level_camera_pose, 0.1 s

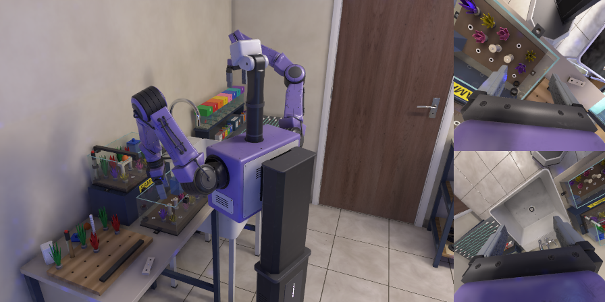R 48 391 1681, 0 100 0, -72 0 -70, 94. L -276 750 1257, 18 98 2, 8 1 -100, 87. Base. Camera 929, 0 41 91, 100 1 0
R512598670500600500428500430094 L431687564518598502508501400087 B500500500

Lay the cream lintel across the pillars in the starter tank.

L426690547516599500504500400094
